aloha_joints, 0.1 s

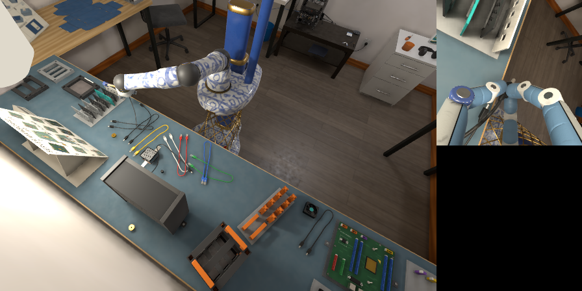R joints -5 67 -69 92 27 48 128, 379 -427 100, -37 -51 -78, -93 19 32, 4, tips 0 -12 146, 4 2 143, -11 9 146. Torso joints 515. Base. Camera 946 373 953, -49 -18 -85, -44 90 7
[-0.094, 1.162, -1.198, 1.614, 0.473, 0.837, 2.242, 0.03, 0.000, -0.012, 0.146, 0.004, 0.002, 0.143, -0.011, 0.009, 0.146, 0.515, 0.000, 0.000, 0.000]

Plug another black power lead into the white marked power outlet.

[-0.118, 1.088, -1.270, 1.577, 0.418, 0.936, 2.222, 0.00, 0.000, -0.007, 0.143, 0.002, 0.001, 0.142, -0.004, 0.002, 0.142, 0.515, 0.000, 0.000, 0.000]
